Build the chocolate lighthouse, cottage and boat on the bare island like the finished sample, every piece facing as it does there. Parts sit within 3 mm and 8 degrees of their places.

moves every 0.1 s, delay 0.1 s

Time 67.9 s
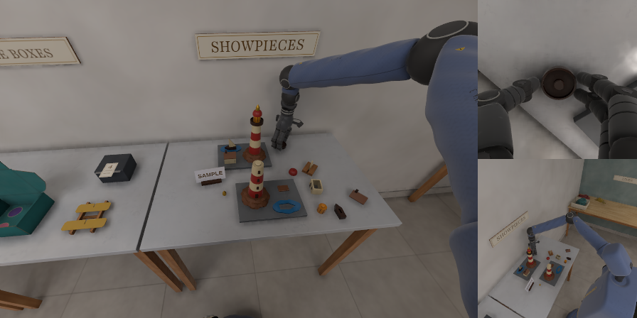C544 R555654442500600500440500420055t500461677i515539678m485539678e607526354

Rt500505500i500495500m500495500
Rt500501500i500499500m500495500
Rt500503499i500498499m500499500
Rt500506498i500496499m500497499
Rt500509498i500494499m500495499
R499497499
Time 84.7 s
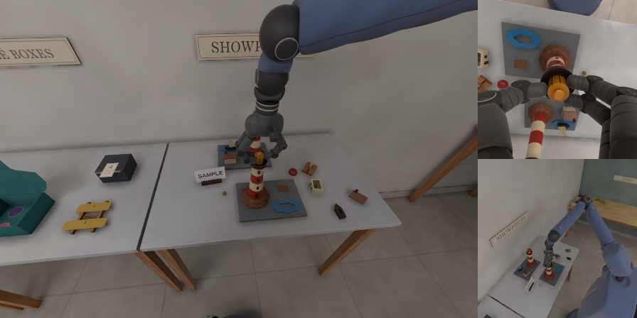C544 R514604357496600498402496483027t500473658i515524660m485521660e618484332

hold
hold
hold
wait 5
R499498499
R499491499t500496500i500505500m500505500
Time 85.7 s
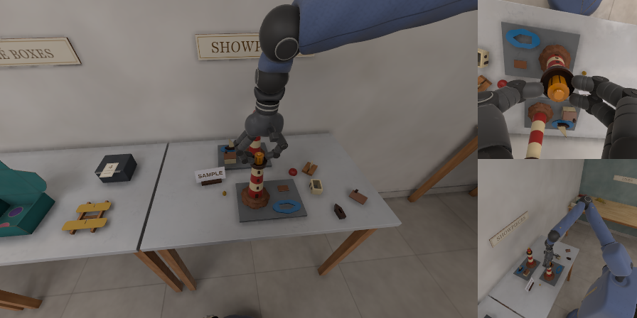C544 R514604357496600499402496483038t500469658i515530660m485529660e618484332

R499480499e502489491
R500473503500504500500
R503473509500511499500
R510481518500518499500t500499500
R517493526500525499500e509504497
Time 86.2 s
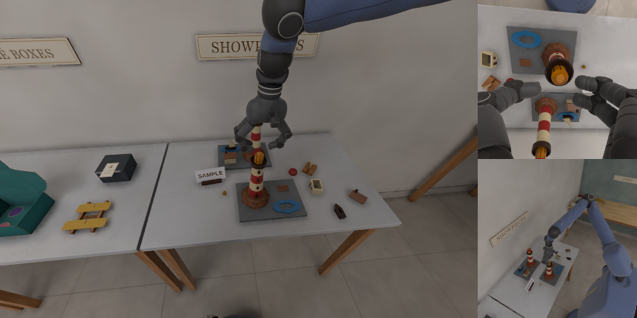C544 R517592362496600499400496498047t500465658i515534660m485534660e620479328

R524506530500529499500e512511500
R530516531500529498500e515517502
R533524530500527499500e517523503
R534529527501524499500
R534532523501521498500
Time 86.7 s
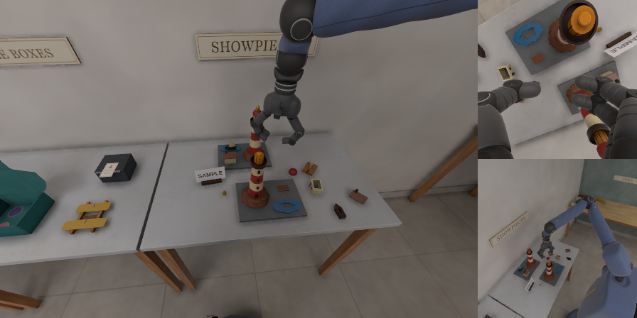C544 R533602378497600500412498547047t500464658i515534660m485534660e628488328

R534535520501520498500
R532538518501519499500e517528503
R532540516501519499500e517527502
R530541514500518499500e516529503
R527542512500518499500e514531504
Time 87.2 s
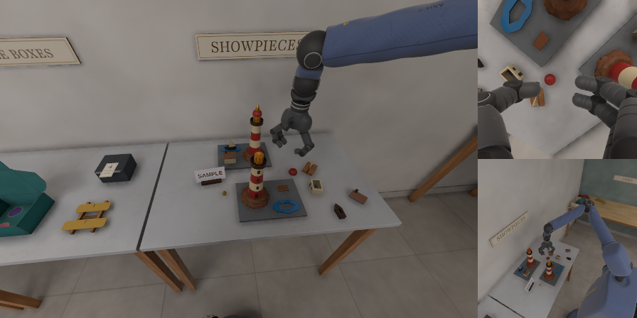C544 R551623389499600500435499576047t500464658i515534660m485534660e636502330

R524544509501518499500e511532505
R520546507501518499500e509533506
R515543505501513499500e507530506
R508536502501507499500e503524506
R502522500
